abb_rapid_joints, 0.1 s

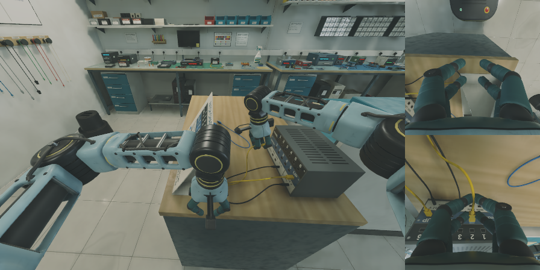R joints 108 27 -111 70 94 -91 33, 589 -230 969, 7 -28 -96, 99 12 4, 0, tips 19 -3 130, 19 6 131, -19 11 130, -19 -12 130. L joints 89 17 -78 116 91 -102 10, 332 -10 971, 5 0 -100, 0 100 0, 23, tips 18 20 131, 19 -20 131, -19 -19 131, -19 19 131. Torso joints 642. Base. Camera 142 1 1357, 80 2 -60, 2 -100 0
T_ROB_R: MoveAbsJ [108.4,27.3,-110.8,70.0,94.2,-91.4,32.8], vmax, fine, tool0;
T_ROB_R: g_MoveTo 0.0;
T_ROB_R: Set_thumb [19.0,-2.5,129.9];
T_ROB_R: Set_index [18.6,6.4,131.2];
T_ROB_R: Set_middle [-18.6,10.7,130.5];
T_ROB_R: Set_ring [-18.6,-12.2,130.4];
T_ROB_L: MoveAbsJ [89.0,16.7,-77.9,116.4,91.3,-101.5,9.5], vmax, fine, tool0;
T_ROB_L: g_MoveTo 23.3;
T_ROB_L: Set_thumb [18.1,19.7,130.6];
T_ROB_L: Set_index [18.6,-19.8,131.5];
T_ROB_L: Set_middle [-18.6,-19.1,131.4];
T_ROB_L: Set_ring [-18.6,18.9,130.6];
Set_torso [642.3];
Set_base [0.0,0.0,0.0];

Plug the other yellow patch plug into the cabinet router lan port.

T_ROB_R: MoveAbsJ [102.0,23.7,-112.8,63.1,91.7,-89.2,35.4], vmax, fine, tool0;
T_ROB_R: Set_thumb [18.9,28.3,105.5];
T_ROB_R: Set_index [18.6,-39.1,87.7];
T_ROB_R: Set_middle [-18.6,-33.8,91.8];
T_ROB_R: Set_ring [-18.6,32.5,92.7];
T_ROB_L: MoveAbsJ [89.0,16.8,-77.8,116.5,91.3,-101.5,9.5], vmax, fine, tool0;
T_ROB_L: g_MoveTo 23.2;
T_ROB_L: Set_middle [-18.6,-19.0,131.5];
T_ROB_L: Set_ring [-18.6,18.5,130.5];
